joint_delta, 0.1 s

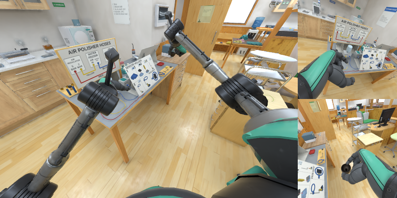R joints 72 42 -44 80 16 -95 114, 658 -401 423, 67 0 -74, 1 -100 1, 17, tips 14 25 124, 15 69 125, 7 45 63, -10 42 56, -22 41 51. L joints 39 11 -49 126 -8 -98 111, 467 -43 370, 55 -62 -57, -75 -66 0, 34, tips 15 -13 124, 15 -80 126, 6 -43 74, -10 -40 66, -22 -39 59. Torso joints 392. Base. Head -20 40. Camera 86 -30 610, 71 -26 -65, -34 -94 0

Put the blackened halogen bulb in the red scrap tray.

R501498499499499499500485t501512497i502489498m500500500r499500500l501499501 L499502502501502502500499t500499501i499500500m500500500r500500500l500500500 B504452522
